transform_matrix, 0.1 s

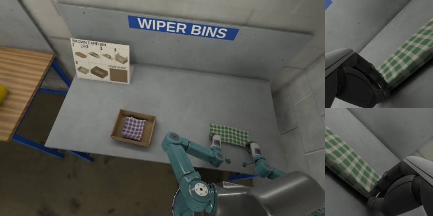R 441 -140 842, 32 -1 -95, 95 -2 32, 0, tips 16 40 123, 21 55 125, 4 55 125. L 444 92 843, 33 -1 -94, -94 2 -33, 1, tips 16 -41 123, 21 -57 125, 4 -57 125. Base. Camera 46 424 1978, 44 5 -90, 19 -98 5
right matrix: 0.017 0.947 0.321 0.441 1.000 -0.015 -0.009 -0.140 -0.003 0.322 -0.947 0.842; gripper: 0.000; thumb: 0.016 0.040 0.123; index: 0.021 0.055 0.125; middle: 0.004 0.055 0.125
left matrix: -0.018 -0.945 0.328 0.444 -1.000 0.016 -0.008 0.092 0.002 -0.328 -0.945 0.843; gripper: 0.001; thumb: 0.016 -0.041 0.123; index: 0.021 -0.057 0.125; middle: 0.004 -0.057 0.125
base: 0.000 0.000 0.000

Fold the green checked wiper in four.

right matrix: 0.017 0.947 0.321 0.439 1.000 -0.015 -0.009 -0.140 -0.003 0.321 -0.947 0.842; gripper: 0.011; thumb: 0.015 0.034 0.124; index: 0.021 0.059 0.126; middle: 0.004 0.060 0.126
left matrix: -0.018 -0.945 0.328 0.442 -1.000 0.016 -0.007 0.092 0.002 -0.328 -0.945 0.843; gripper: 0.012; thumb: 0.015 -0.033 0.124; index: 0.021 -0.060 0.125; middle: 0.004 -0.061 0.125
